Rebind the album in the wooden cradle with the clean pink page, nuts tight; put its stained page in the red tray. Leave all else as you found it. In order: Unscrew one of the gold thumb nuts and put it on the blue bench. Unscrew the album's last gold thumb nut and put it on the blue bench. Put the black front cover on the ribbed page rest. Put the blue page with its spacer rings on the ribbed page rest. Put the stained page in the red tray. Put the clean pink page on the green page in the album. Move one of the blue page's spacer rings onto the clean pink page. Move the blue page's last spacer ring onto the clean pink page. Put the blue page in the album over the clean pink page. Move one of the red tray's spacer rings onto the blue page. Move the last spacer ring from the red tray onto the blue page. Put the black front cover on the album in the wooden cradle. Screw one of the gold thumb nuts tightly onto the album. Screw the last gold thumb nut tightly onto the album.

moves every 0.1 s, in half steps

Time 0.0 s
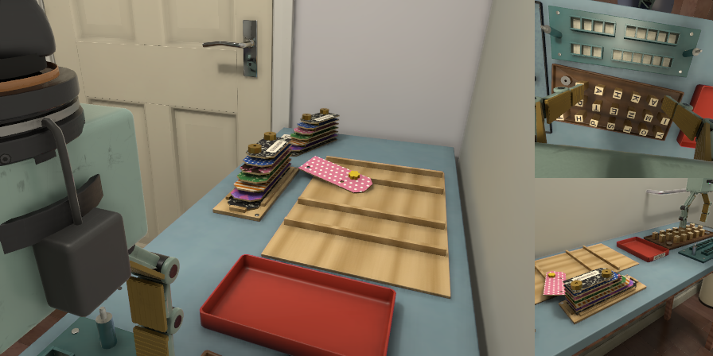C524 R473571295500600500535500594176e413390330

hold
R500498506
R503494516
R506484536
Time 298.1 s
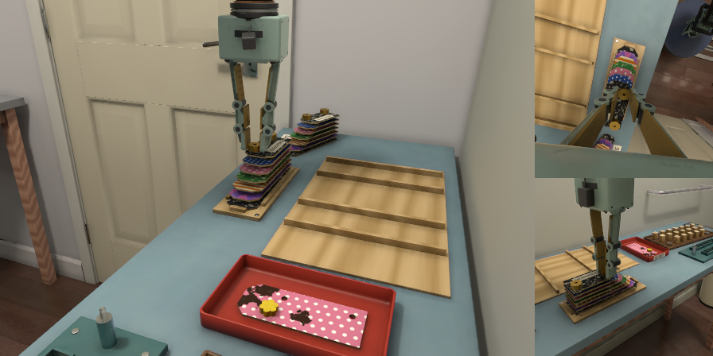C524 R497566458500600500405500530027e424398417

R500500500500584500500
R500500500500586500500
R500500500500584500500
R500500500500584500500
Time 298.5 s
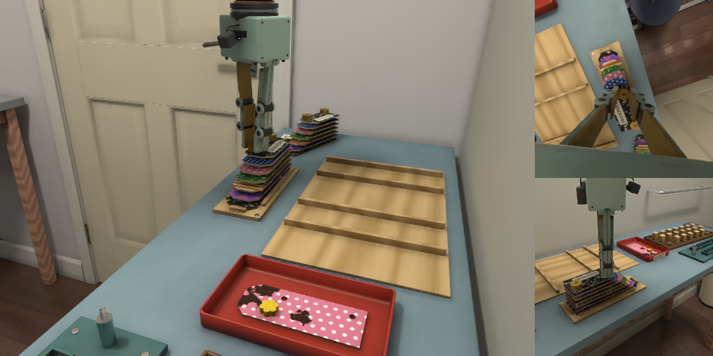C524 R497566458500600500439500579027e424398417

R500500500500584500500
R500500500500584500500
R500500500500584500500
R500500500500584500500
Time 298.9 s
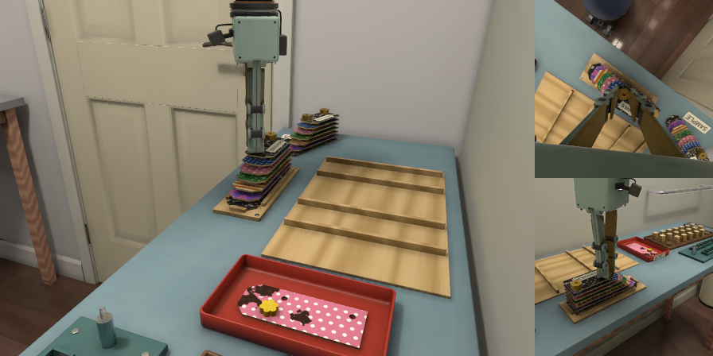C524 R497566458500600500495500600027e424398417

R500500500500584500500
R500500500500584500500
R500500500500584500500
R500500500500586500500
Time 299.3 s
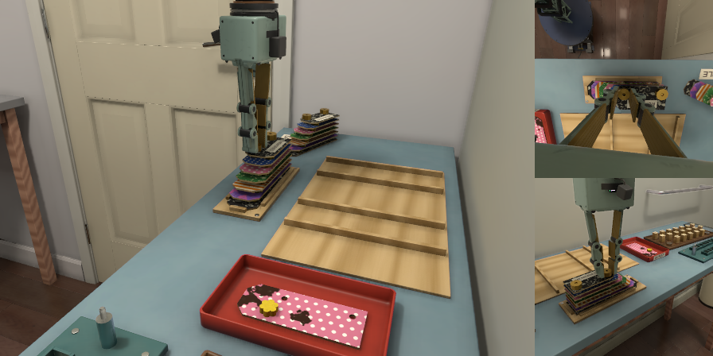C524 R497566458500600500553500585027e424398417

R500500500500586500500
R500500500500584500500
R500500500500584500500
R500500500500584500500
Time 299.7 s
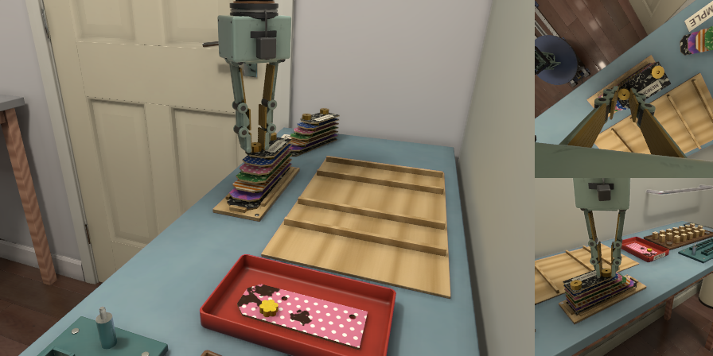C524 R497566458500600500592500539027e424398417

R500500500500584500500
R500500500500584500500
R500500500500584500500
R500500500500584500500
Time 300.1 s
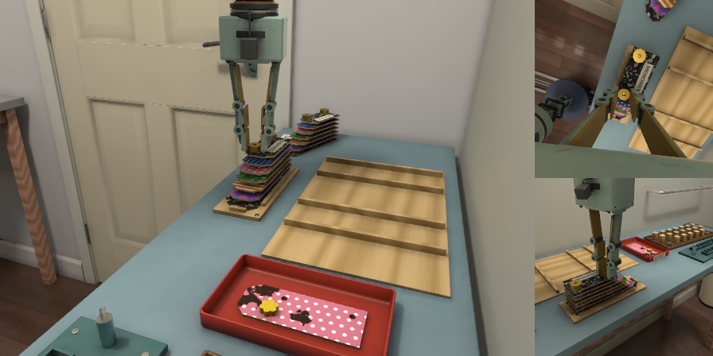C524 R497566458500600500598500480027e424398417

R500500500500584500500
R500500500500584500500
R500500500500582500500
R500500500500558500500
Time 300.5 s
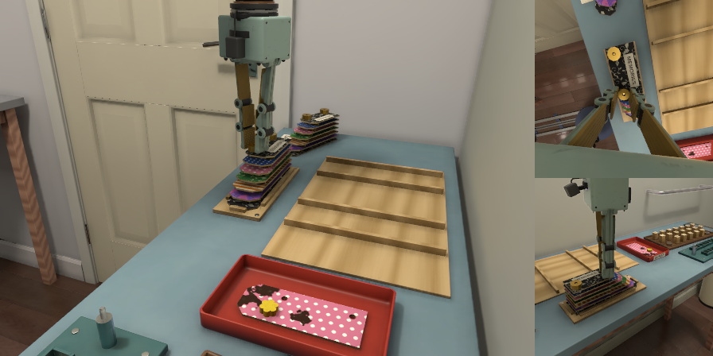C524 R497566458500600500575500433027e424398417

hold
R500500500500504500500
hold
R500500500500500500511
hold
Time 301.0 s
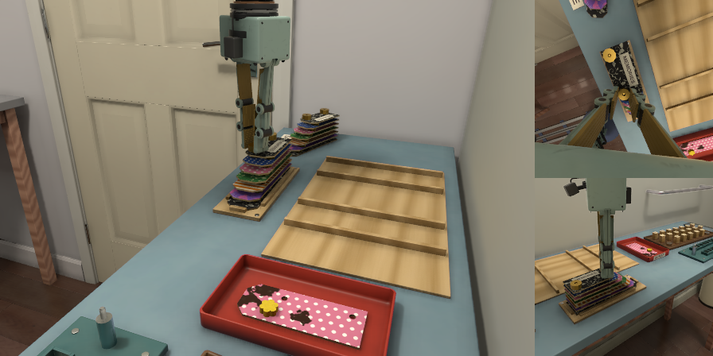C524 R497566458500600500567500425027e424398417

hold
hold
R500500500500498500500
R500500500500472500500
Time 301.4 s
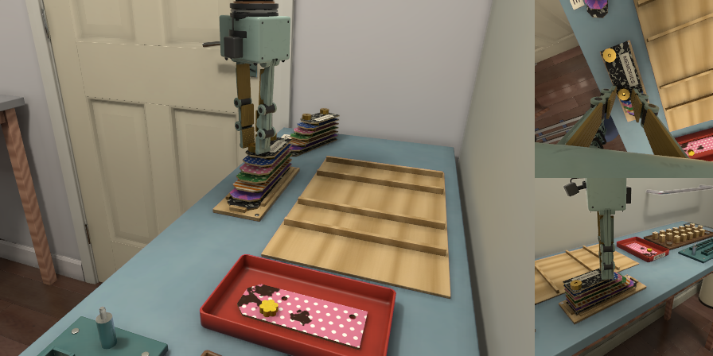C524 R497566458500600500568500427038e424398417

R500500500500440500500
R500500500500420500500
R500500500500416500500
R500500500500416500500
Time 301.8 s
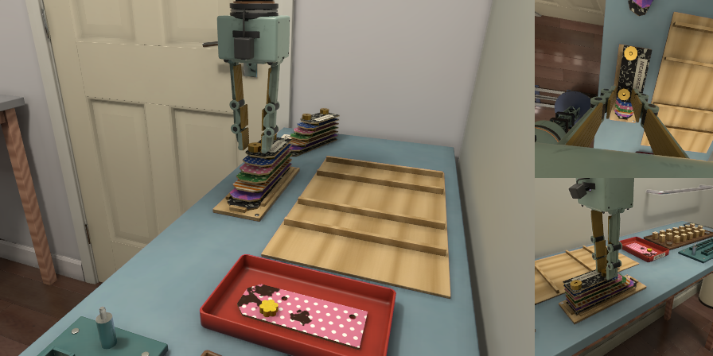C524 R497566458500600500594500467038e424398417

R500500500500416500500
R500500500500416500500
R500500500500416500500
R500500500500416500500
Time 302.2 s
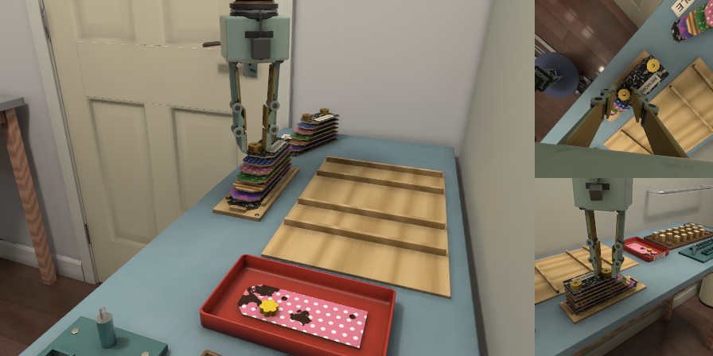C524 R497566458500600500594500534038e424398417

R500500500500416500500
R500500500500416500500
R500500500500416500500
R500500500500416500500
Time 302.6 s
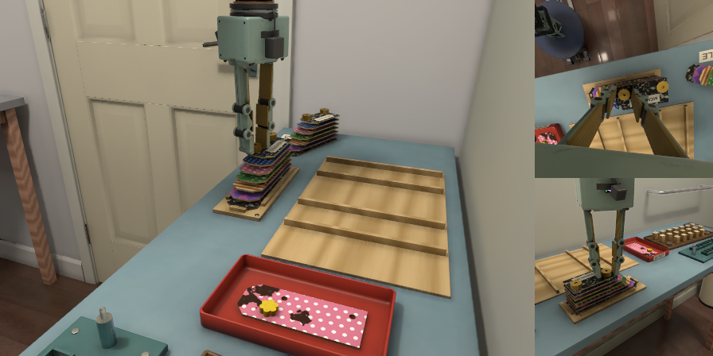C524 R497566458500600500564500577038e424398417

R500500500500416500500
R500500500500416500500
R500500500500416500500
R500500500500416500500
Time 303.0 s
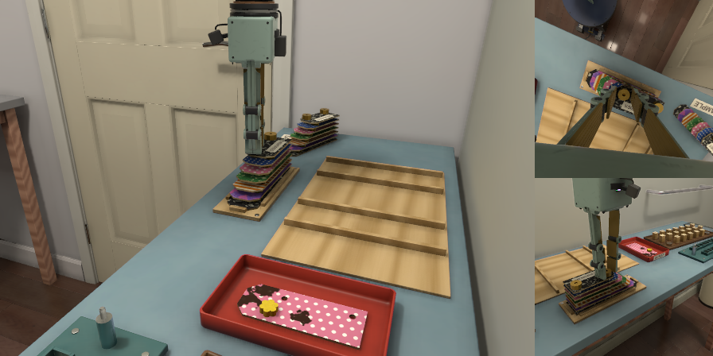C524 R497566458500600500509500600038e424398417

R500500500500416500500
R500500500500416500500
R500500500500416500500
R500500500500416500500
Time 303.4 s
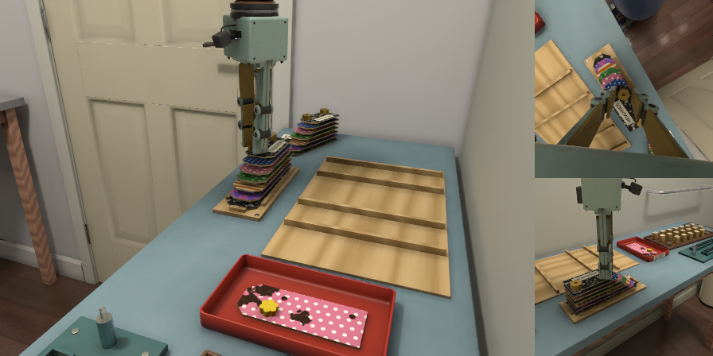C524 R497566458500600501444499583038e424398417

R500500500500416500500
R500500500500416500500
R500500500499416498500
R500500500499416498500
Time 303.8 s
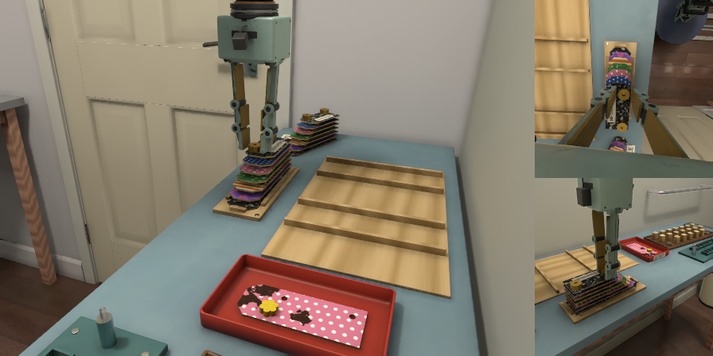C524 R497566458500600500407500536038e424398417

R500500500500416500500
R500500500500416500500
R500500500500416500500
R500500500500416500500
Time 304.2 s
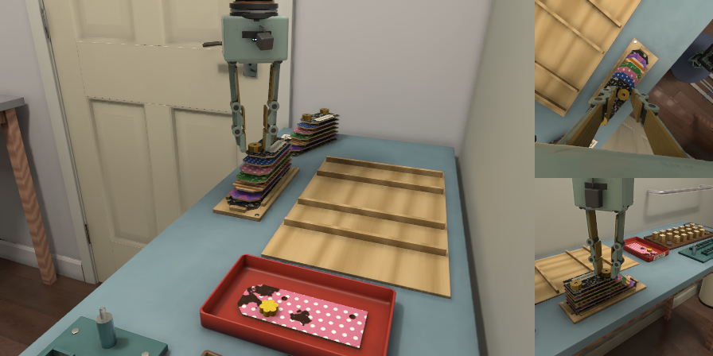C524 R497566458500600500403500477038e424398417

R500500500500414500500
R500500500500416500500
R500498500500416500500
R500500500500416500500
